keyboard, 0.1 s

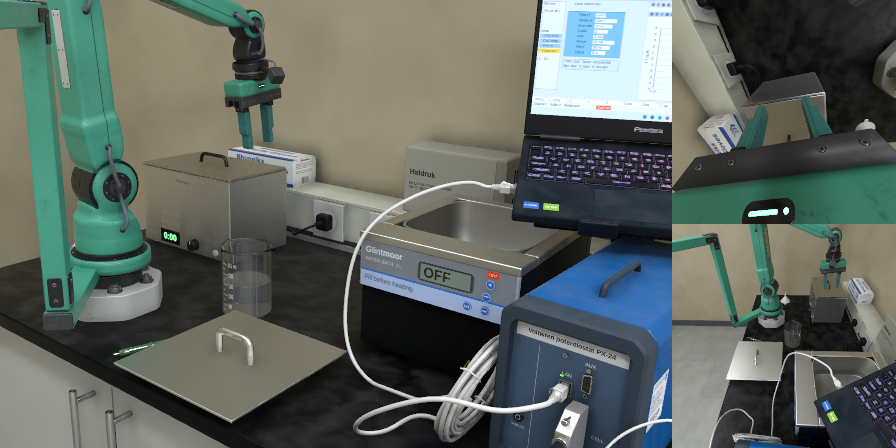R -149 231 1360, 8 99 8, -59 12 -80, 48. Camera 493, 1 28 96, 100 -3 0

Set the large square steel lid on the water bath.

> d11 f2 s21
